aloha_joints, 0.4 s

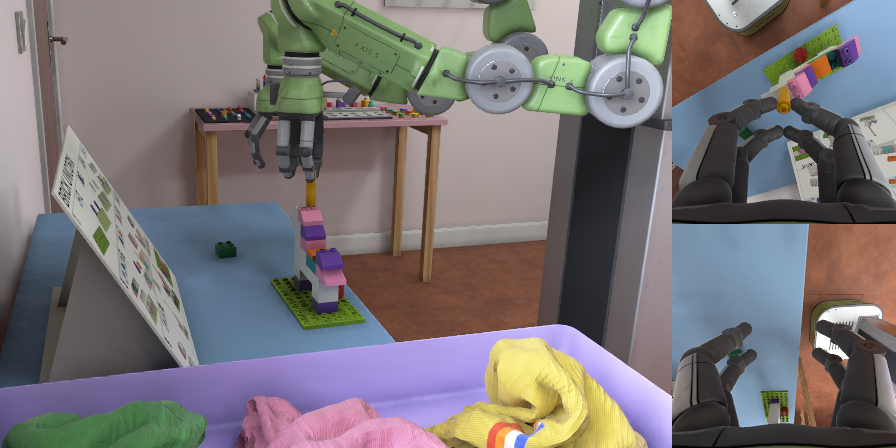R joints 22 -23 81 59 112 157 -88, 438 -341 150, 0 0 -100, -100 3 0, 71, tips 18 -43 146, 18 44 147, -18 43 147, -18 -43 147. L joints -29 3 78 34 115 153 23, 496 -29 197, 0 0 -100, 52 85 0, 13, tips 19 14 146, 18 -15 146, -18 -7 144, -18 7 144. Torso joints 647. Base. Camera 849 1069 460, -34 -90 -29, -94 35 3
[-0.500, 0.046, 1.367, 0.590, 2.015, 2.670, 0.397, 0.10, 0.019, 0.014, 0.146, 0.018, -0.015, 0.146, -0.018, -0.007, 0.144, -0.018, 0.007, 0.144, 0.380, -0.409, 1.414, 1.026, 1.949, 2.748, -1.539, 0.56, 0.018, -0.043, 0.146, 0.018, 0.044, 0.147, -0.018, 0.043, 0.147, -0.018, -0.043, 0.147, 0.647, 0.000, 0.000, 0.000]

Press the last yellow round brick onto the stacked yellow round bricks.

[-0.498, 0.052, 1.418, 0.546, 1.990, 2.699, 0.371, 0.27, 0.019, 0.026, 0.146, 0.018, -0.028, 0.146, -0.018, -0.023, 0.145, -0.018, 0.023, 0.145, 0.381, -0.408, 1.410, 1.031, 1.944, 2.754, -1.546, 0.56, 0.018, -0.043, 0.147, 0.018, 0.043, 0.147, -0.018, 0.043, 0.147, -0.018, -0.043, 0.147, 0.647, 0.000, 0.000, 0.000]
